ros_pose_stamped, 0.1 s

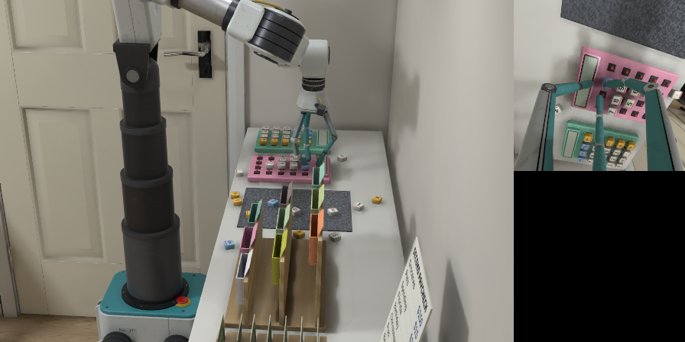R 443 30 40, -1 -1 -100, -97 24 0, 29, tips 0 -21 199, 19 11 194, -18 11 199. Base. Camera 465 -1842 853, -8 91 -41, 100 9 0
pose: {position: {x: 0.4431, y: 0.0303, z: 0.0398}, orientation: {x: 0.617, y: -0.787, z: 0.003, w: 0.007}}
gripper: {position: 0.0294}
thumb: {thumb_x: 0.0000, thumb_y: -0.0207, thumb_z: 0.1994}
index: {index_x: 0.0192, index_y: 0.0109, index_z: 0.1940}
middle: {middle_x: -0.0176, middle_y: 0.0106, middle_z: 0.1991}
base: {forward: 0.0000, left: 0.0000, turn_left: 0.000}

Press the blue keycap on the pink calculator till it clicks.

pose: {position: {x: 0.4435, y: 0.0303, z: 0.0229}, orientation: {x: 0.616, y: -0.788, z: 0.001, w: 0.000}}
gripper: {position: 0.0289}
thumb: {thumb_x: 0.0000, thumb_y: -0.0208, thumb_z: 0.1993}
index: {index_x: 0.0172, index_y: 0.0101, index_z: 0.2020}
middle: {middle_x: -0.0176, middle_y: 0.0108, middle_z: 0.1991}
base: {forward: 0.0001, left: 0.0002, turn_left: 0.000}
